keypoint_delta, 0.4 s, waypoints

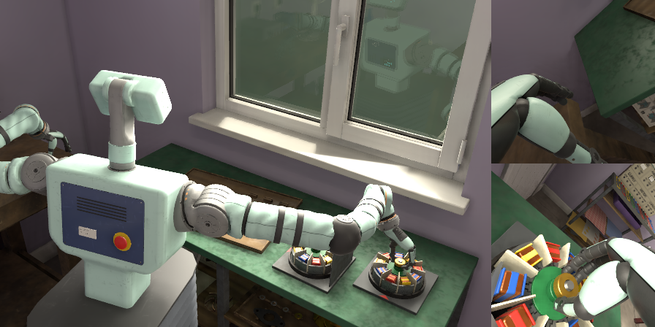R 457 943 1117, 0 100 0, 69 0 -73, 24, tips 10 20 104, 21 57 106, 4 57 105. L -623 812 1493, 0 100 0, -34 0 -94, 81, tips 13 10 103, 18 -89 104, 3 -90 105. Base. Camera 1782, 1 49 87, 100 -1 0

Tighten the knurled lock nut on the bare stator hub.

R500500500479501496519501503t502492500i499507500m500508500 L500500500500500500500500500 B500500500
